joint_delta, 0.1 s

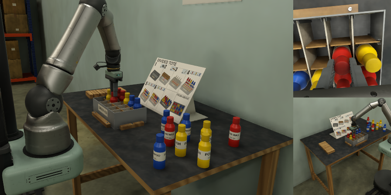R joints -18 32 30 100 -19 53 56, 435 338 116, 0 0 -100, 0 100 0, 26. Torso joints 522. Base. Camera -97 -867 482, 50 82 -28, 86 -52 1

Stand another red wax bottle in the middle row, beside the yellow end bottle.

R500500500500500500500516 B500500500
